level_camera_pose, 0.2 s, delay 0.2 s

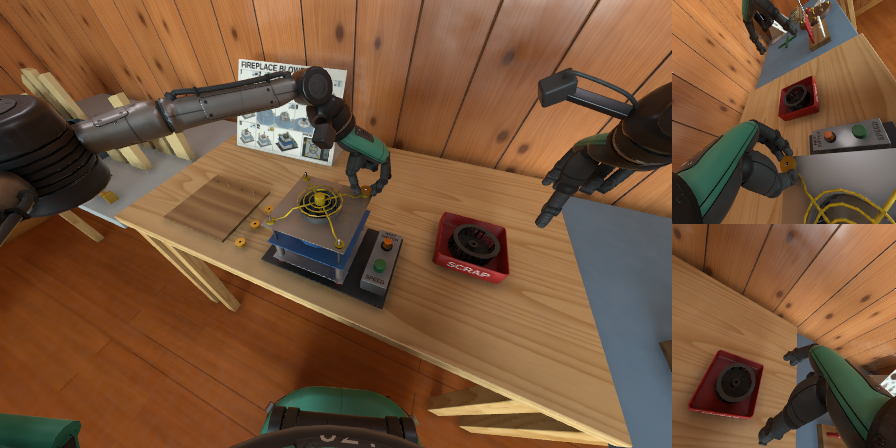R 348 253 272, 0 100 0, 63 0 78, 96, tips 15 -12 123, 23 106 124, 6 106 126, -10 40 66, -22 39 60. L 62 316 379, -1 100 2, -100 -1 -5, 18, tips 17 -30 124, 24 -63 125, 7 -63 125, -10 -42 57, -22 -42 51. Base. Head 4 41. Camera 481, -1 75 66, 100 1 0
R587563318500600500563500578096t500500500i500500500m500500500r500500500l500500500 L516579345499600502400499495018t500500500i500500500m500500500r500500500l500500500 B500500500 E500500

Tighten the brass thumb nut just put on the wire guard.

Rm500501500 L516579346501600501432500573003t498480493i498509497m499510496l501501500
